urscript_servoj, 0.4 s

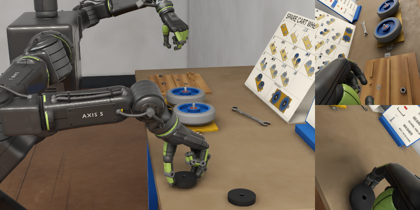R joints 108 108 -107 114 101 -58 -28, 344 -446 16, 1 0 -100, 86 50 0, 52, tips 15 13 125, 24 80 126, 6 80 125, -10 40 61, -21 40 55. L joints 90 82 -74 97 117 -79 -43, 419 378 120, 0 0 -100, -51 86 0, 12, tips 17 -28 107, 17 -67 108, 6 -44 74, -10 -40 66, -21 -39 60. Torso joints 331. Base. Camera 200 -1458 508, 8 95 -31, 100 -9 -2
servoj([1.8881, 1.8809, -1.8734, 1.9903, 1.7635, -1.0168, -0.4816]) # right
rq_move(118) # right
set_thumb([0.015, 0.013, 0.125]) # right
set_index([0.024, 0.080, 0.126]) # right
set_middle([0.006, 0.080, 0.125]) # right
set_ring([-0.010, 0.040, 0.061]) # right
set_little([-0.021, 0.040, 0.055]) # right
servoj([1.5647, 1.4326, -1.2905, 1.6955, 2.0469, -1.3717, -0.7542]) # left
rq_move(222) # left
set_thumb([0.017, -0.028, 0.107]) # left
set_index([0.017, -0.067, 0.108]) # left
set_middle([0.006, -0.044, 0.074]) # left
set_ring([-0.010, -0.040, 0.066]) # left
set_little([-0.021, -0.039, 0.060]) # left
set_torso([0.331])
set_base([0.000, 0.000, 0.0000])

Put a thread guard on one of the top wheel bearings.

servoj([1.8898, 1.8795, -1.8607, 1.9905, 1.7669, -1.0290, -0.4768]) # right
rq_move(157) # right
set_thumb([0.016, 0.027, 0.123]) # right
set_index([0.023, 0.074, 0.125]) # right
set_middle([0.006, 0.073, 0.124]) # right
set_ring([-0.010, 0.041, 0.058]) # right
set_little([-0.021, 0.040, 0.053]) # right
set_thumb([0.017, -0.027, 0.107]) # left
set_index([0.017, -0.066, 0.108]) # left
